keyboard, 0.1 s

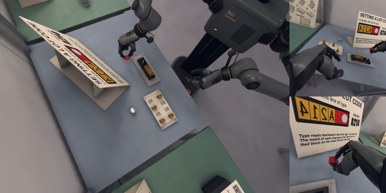R -29 645 418, -3 96 -28, -100 -4 -1, 7, tips 16 30 123, 25 62 124, 6 45 64, -13 42 57. L 301 594 290, -52 68 51, 59 -15 80, 17, tips 16 -23 123, 26 -70 125, 6 -44 75, -13 -40 66. Base. Camera 715, 11 95 28, 99 -11 0

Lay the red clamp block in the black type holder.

R> d3 r2 s1 i4 q1 j1 x7
